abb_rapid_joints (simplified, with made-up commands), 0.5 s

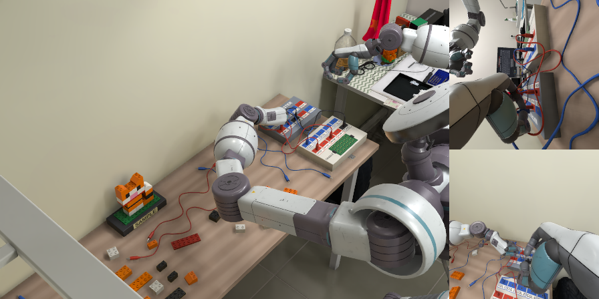R joints 81 91 -48 115 107 -46 30, 636 -399 272, 0 57 -82, 100 1 0, 6, tips 24 39 134, 26 78 135, 9 54 92. L joints 103 12 -88 69 -45 36 51, 818 -286 76, 52 -62 -59, 71 70 -12, 0, tips 24 -43 134, 27 -68 137, 9 -56 78. Torso joints 422. Camera -244 1157 1560, 50 -54 -68, -74 -67 -1
T_ROB_R: MoveAbsJ [81.3,91.2,-48.4,114.7,107.1,-46.1,29.9], v10, fine, tool0;
T_ROB_R: g_MoveTo 6.0;
T_ROB_R: Set_thumb [24.5,39.5,133.6];
T_ROB_R: Set_index [26.5,77.5,135.2];
T_ROB_R: Set_middle [8.9,54.4,92.3];
T_ROB_L: MoveAbsJ [102.6,12.1,-88.4,69.2,-44.7,35.6,51.1], v10, fine, tool0;
T_ROB_L: g_MoveTo 0.0;
T_ROB_L: Set_thumb [24.0,-43.3,134.1];
T_ROB_L: Set_index [27.2,-67.9,136.6];
T_ROB_L: Set_middle [8.8,-55.5,78.1];
Set_torso [421.9];

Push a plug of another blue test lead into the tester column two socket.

T_ROB_R: MoveAbsJ [81.3,91.1,-48.4,114.7,107.0,-46.1,29.9], v10, fine, tool0;
T_ROB_R: g_MoveTo 6.4;
T_ROB_R: Set_thumb [24.4,39.6,133.6];
T_ROB_R: Set_index [25.8,76.9,135.3];
T_ROB_R: Set_middle [8.9,54.4,92.5];
T_ROB_L: MoveAbsJ [102.3,11.8,-89.0,68.1,-44.7,36.5,51.4], v30, fine, tool0;
T_ROB_L: Set_thumb [25.0,-52.3,130.0];
T_ROB_L: Set_index [29.5,-59.0,131.6];
T_ROB_L: Set_middle [8.8,-55.5,79.1];
